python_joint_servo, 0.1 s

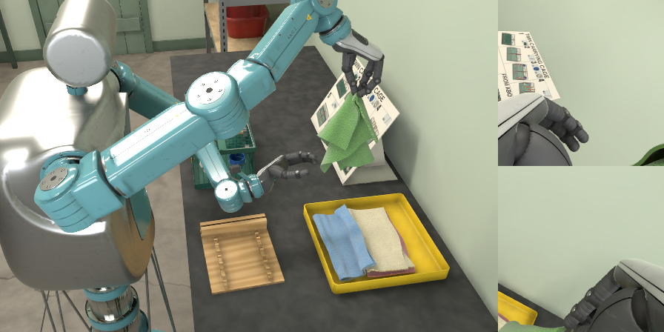R joints 117 -7 -73 32 60 -92 48, 629 -36 1343, 4 -1 -100, 98 -22 4, 0, tips 14 37 124, 21 49 125, 5 48 126. L joints 50 18 -89 89 120 85 27, 555 51 1082, 80 -50 35, -53 -85 0, 46, tips 15 -16 125, 21 -77 125, 4 -77 125. Torso joints 386. Base. Camera 259 -943 1855, 11 79 -60, 99 -15 -1
right.servo_j([2.044, -0.124, -1.274, 0.563, 1.043, -1.598, 0.833])
right.gripper.move(0.000)
right.move_thumb(0.014, 0.037, 0.124)
right.move_index(0.021, 0.049, 0.125)
right.move_middle(0.005, 0.048, 0.126)
left.servo_j([0.868, 0.321, -1.545, 1.546, 2.092, 1.489, 0.471])
left.gripper.move(0.046)
left.move_thumb(0.015, -0.016, 0.125)
left.move_index(0.021, -0.077, 0.125)
left.move_middle(0.004, -0.077, 0.125)
torso.move(0.386)
base.move(0.000, 0.000, 0.000)

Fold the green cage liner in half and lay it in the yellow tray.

right.servo_j([2.044, -0.139, -1.281, 0.545, 1.032, -1.606, 0.859])
right.move_thumb(0.020, 0.072, 0.106)
right.move_index(0.019, 0.026, 0.113)
right.move_middle(0.005, 0.037, 0.119)
left.servo_j([0.851, 0.269, -1.527, 1.514, 2.085, 1.548, 0.438])
left.move_thumb(0.016, -0.017, 0.124)
